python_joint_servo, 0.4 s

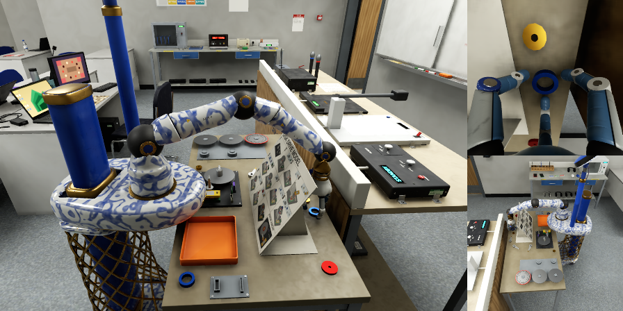R joints -31 70 -34 63 39 57 13, 639 146 819, 0 0 -100, 95 -32 1, 59, tips 0 -37 146, 33 19 147, -32 19 147. Torso joints 577. Base. Camera 450 -742 1512, -13 87 -47, 99 15 0
arm.servo_j([-0.547, 1.225, -0.601, 1.106, 0.680, 0.993, 0.227])
arm.gripper.move(0.059)
arm.move_thumb(0.000, -0.037, 0.146)
arm.move_index(0.033, 0.019, 0.147)
arm.move_middle(-0.032, 0.019, 0.147)
torso.move(0.577)
base.move(0.000, 0.000, 0.000)

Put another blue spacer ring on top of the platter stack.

arm.servo_j([-0.544, 1.237, -0.595, 1.102, 0.683, 0.981, 0.226])
arm.gripper.move(0.053)
arm.move_thumb(0.000, -0.032, 0.146)
arm.move_index(0.029, 0.017, 0.146)
arm.move_middle(-0.028, 0.016, 0.147)
